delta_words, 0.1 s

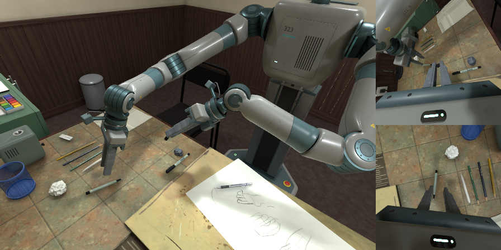R -253 557 465, -26 94 -22, -49 7 87, 34. L -33 453 540, -74 67 13, 58 52 62, 11. Camera 632, 3 61 79, 100 -6 0

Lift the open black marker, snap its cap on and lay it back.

R right 3 down 6 near 17 tipaway 2 ccw 2 tipleft 3 L right 13 up 15 near 1 tipnear 3 cw 7 tipleft 4 close 11
